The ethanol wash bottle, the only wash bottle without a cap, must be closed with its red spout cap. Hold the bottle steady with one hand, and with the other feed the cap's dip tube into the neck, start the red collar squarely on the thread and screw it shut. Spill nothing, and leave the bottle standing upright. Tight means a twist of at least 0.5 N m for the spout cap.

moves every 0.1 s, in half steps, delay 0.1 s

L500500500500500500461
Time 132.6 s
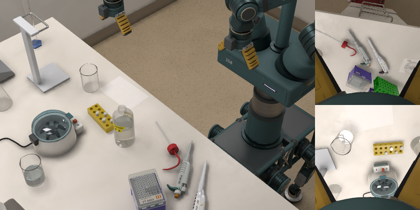C546 R459786631500600500567500425087e527724679 L560771567500600500566500425087e640712591

R503508486497506494500 L482512494500496500500
R507522466491518483500 L453530486500492500500
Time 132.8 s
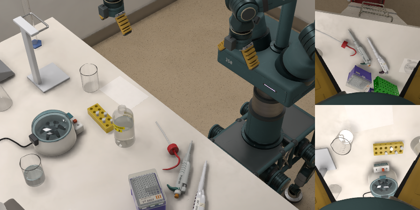C546 R459786631500600500566500425087e527724679 L560771567500600500567500425087e640712591

R506532454486528471500 L426552478500480500500
R503532460485536465500 L414566475500464500500
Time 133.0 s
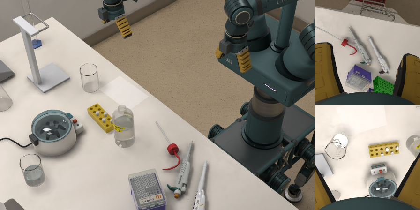C546 R460788627507600496560492420087e525726678 L554774565500600500569500428058e636713589

R507528468483540460500 L414576477500454500500
R508526473481540460500 L417580479500450500500
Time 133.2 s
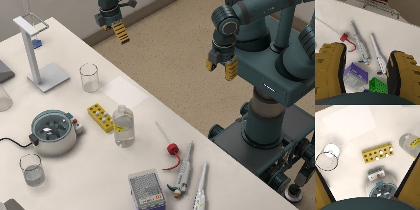C546 R460791623519597489547481414087e522729675 L545781562500600500579500439050e627715586

R506528472481538460500 L422584477500450502500
R506530472481538460500 L426588478498450502500
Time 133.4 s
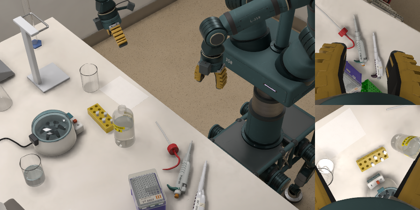C546 R461794620530593479531470410087e518733674 L537790560501600500588499453049e617718584

R506532474481540460500 L429594480498448502500
R506532474481540460500 L433596482500448502500
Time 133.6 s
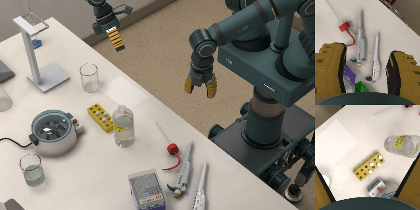C546 R462797617540586468514460409087e515736674 L529799558501600500595499470049e608722582

R506534474481540462500 L441598483500448502500
R506536474481540462500 L445602483500448500500
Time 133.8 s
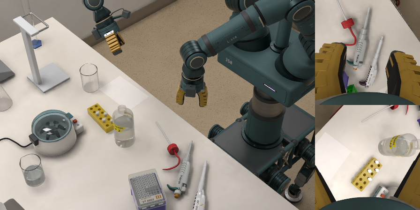C546 R463801615546578457495454411087e512739675 L523809556500600500599500487049e599727581

R506538476481540460500 L451602486498446500500
R506538476481540460500 L455602488498446502500
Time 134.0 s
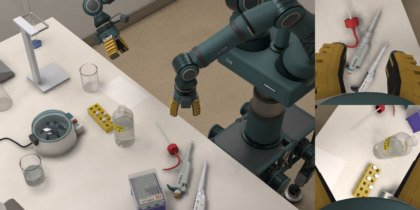C546 R463804612549568446476450416087e510741677 L517819554501600500600499506049e591733580

R504536476481540462500 L465598491498454502500
R506536474481540462500 L473596492500466502500
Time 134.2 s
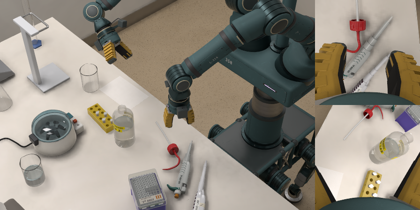C546 R464808609549558434458450424087e507744678 L513830553501600500597499525049e584740580

R506538476481540462500 L483586492500478502500
R504538476481538460500 L490570497
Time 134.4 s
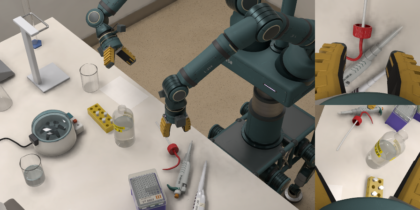C546 R464812607546546424441452435087e505746680 L510840552501600500594499535049e578746580

R504538476481538460500 L496544500
R504538476481540462500 L500520500
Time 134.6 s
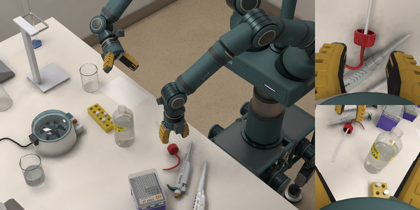C546 R465816604541535416426458447087e504749682 L509846552500600500593500537049e575750579

R504540476481540462500
R504538476481540460500
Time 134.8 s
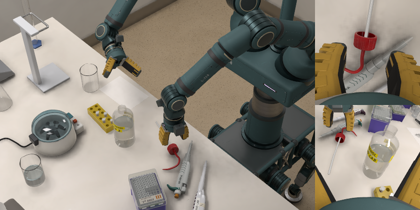C546 R465820602532524408415466461087e502752683 L509848552500600500593500537049e574751579

R504538474483540460500
R502540472483540460500
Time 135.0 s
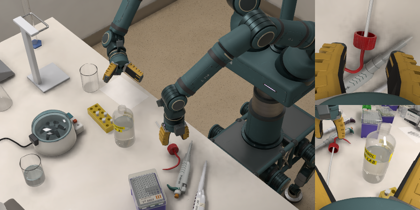C546 R466824599522514403406477476087e499755685 L510848552500600500593500537049e574751579

R503546466483536466500
R504558454484530471500
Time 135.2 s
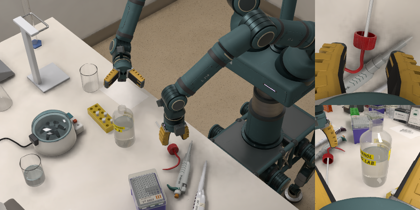C546 R466828596510506401401489490087e497759686 L510847552500600500593500537049e574751579

R502562448492520481500
R500554450497510492500
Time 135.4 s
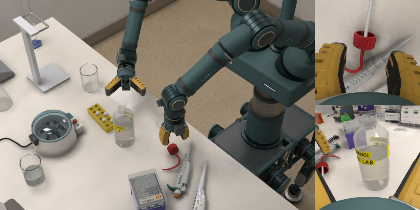C546 R466834591500501400400498500087e495766685 L510847552500600500593500537049e575751579

R501536464
hold
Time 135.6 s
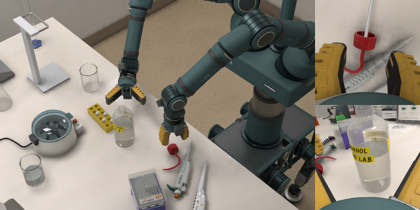C546 R466840586498500400400500502087e493772682 L510848552500600500593500537049e574751579

hold
hold
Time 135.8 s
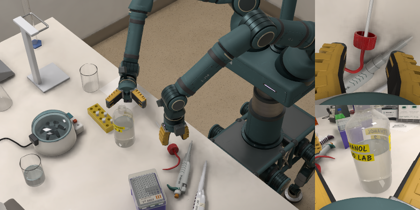C546 R466841585498500400400500502087e492774680 L510847552500600500593500537049e574751579

R498502498 L498504500500500500495
R495512488 L496526498
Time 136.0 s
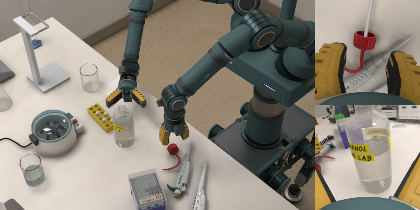C546 R466841585498500400400500502087e492774680 L510847552500600500593500537049e575751579

R492522473 L496552496500502500500
R494518451 L496564496
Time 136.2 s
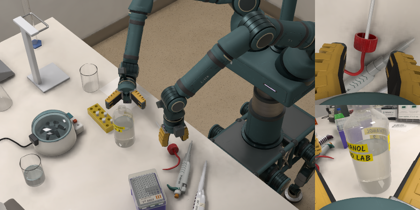C546 R466842584498500400400500502087e492775679 L509851552500600500593500537049e574752578

R495508435 L496560496500502500500
R499500436 L498542498
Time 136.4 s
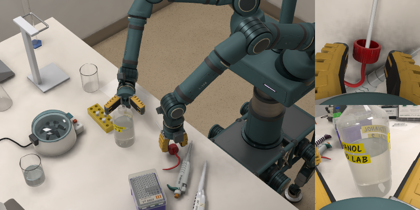C546 R465844578498500400400500502087e492779676 L509857552500600500593500536046e572757577

R501498444 L502530500
R500498458 L500516500
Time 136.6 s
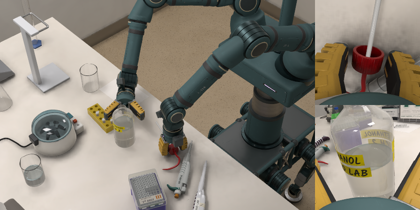C546 R465844572498500400400500502087e492781672 L509862551500600500593500536046e570760577

R499500470500500500478 L500508500500500500460
R499500486 L500500500500500500460
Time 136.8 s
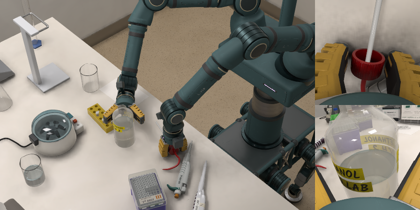C546 R465844568498500400400500502087e492782669 L509863551500600500593500536046e570761577

L500498500500500500460
hold
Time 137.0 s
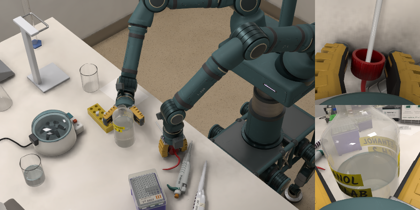C546 R465844566498500400400500502087e493783667 L509863551500600500593500536046e570761577

L500500500500500500460
hold
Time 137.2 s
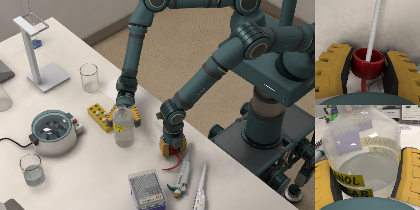C546 R465843566498500400400500502067e493783667 L509863551500600500593500536035e570761577

hold
R500502500500500500496
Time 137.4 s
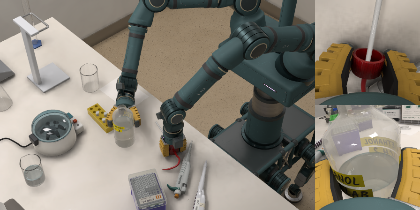C546 R465843566498500400400500502067e493783667 L509863551500600500593500536034e570761577

hold
hold
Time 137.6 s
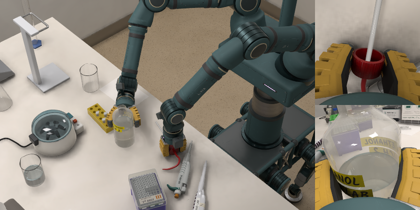C546 R465843566498500400400500502067e493783667 L509863551500600500593500536034e570761577

hold
hold
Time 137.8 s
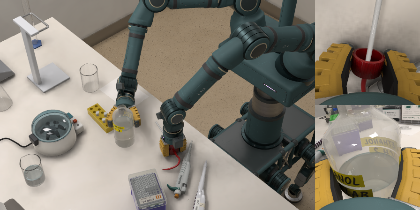C546 R465843566498500400400500502067e493783667 L509863551500600500593500536034e570761577

R500502500500500500492 L500462500
L498420500498502502500
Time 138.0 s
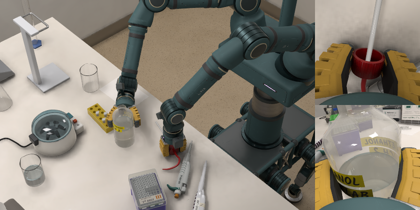C546 R465843566498500400400500502066e493783667 L509863552500600500593500536034e570761577

R500502502 L494384501487512507500e536422521
L494372505475524512500
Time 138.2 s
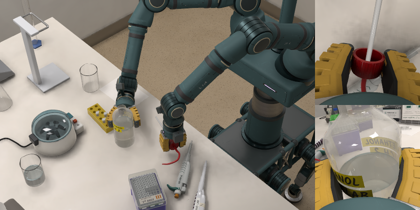C546 R465843566498500400400500502066e493783667 L509852551499600498594502534034e572756578

L491378507466532517500
R502500502 L489388507460538521500
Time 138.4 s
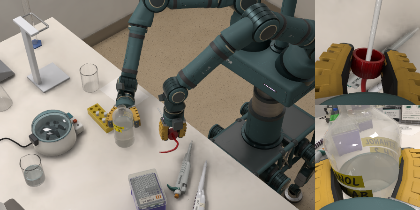C546 R465843566498500400400500502066e493783667 L508839552493599488596510525034e576747581

R510492505500490500500 L487394509456542522500
R523484508500478500500 L487400511456542522500
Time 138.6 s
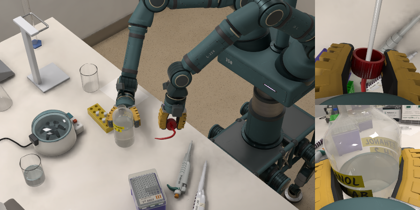C546 R465843566499500400400500501066e493783667 L507828553483595476598520508034e581738587

R535478511500464500500 L485406513456542522500
R547482512500452500500 L483408513456542522500
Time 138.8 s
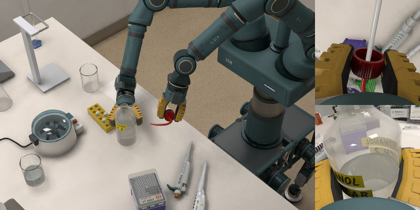C546 R468842567508500400400500492066e493782667 L505818554471589465596527490034e586730594

R551490514500444500500 L481414514456542524500
R551496514498444500500 L479424516456540522500
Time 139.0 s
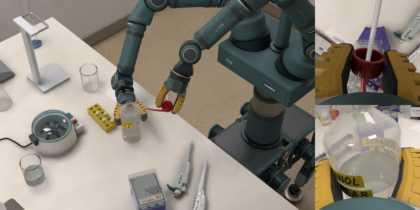C546 R473841569526500403403500474066e493780666 L504808555458580457590532471034e590725600

R543502514500450500500 L478434518458538521500
R533504511500460500500 L480442518462536519500
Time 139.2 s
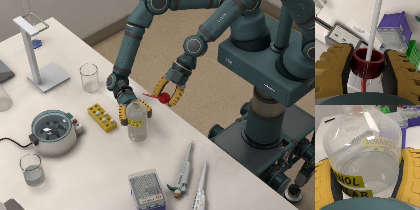C546 R478841571544500410410500456066e494782663 L501801557445569452582533453034e591722610

R526508506498470500500 L478444518462538521500e454540657
R522514506498480500500 L476442518458540522500e443566654
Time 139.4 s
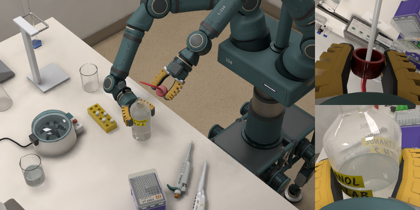C546 R481841572556500417417500444066e494784661 L499795559435559452573531439034e589722622

R514512505500490500500 L472442522456540526500e441578625
R506506503500496502500 L470448524454542526500e444578590
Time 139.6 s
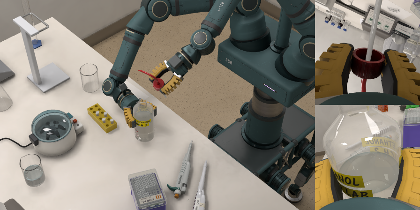C546 R483843572560500420420500440066e495786659 L497789561424546455561526425034e584728638

L470458522456542526500e449574556
R502500498 L468468521456540524500
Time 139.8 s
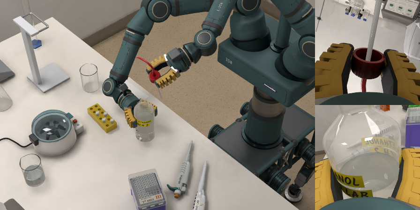C546 R484843572561500421421500439066e495787658 L494784564414533461546518413034e579735648

L462476527464534521500
L455482532475524514500
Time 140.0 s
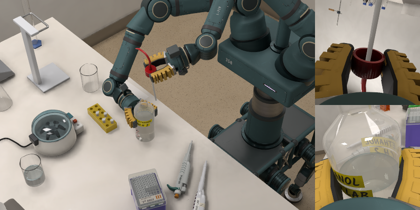C546 R484843572561500421421500439065e495787659 L490781567407520470532507406034e574742652

L466488527485514509500e483526509
hold
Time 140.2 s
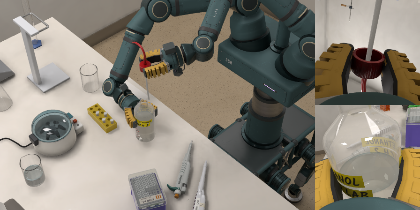C546 R484843572561500421421500439065e495787659 L486779570404514475525501403034e572746652

L496500502
hold
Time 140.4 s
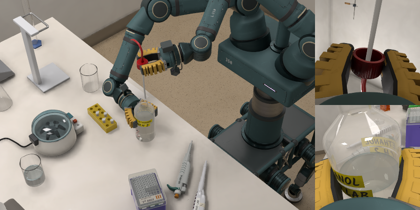C546 R484843572561500421421500439065e495787658 L485779571404513477524500403034e571748654

hold
hold
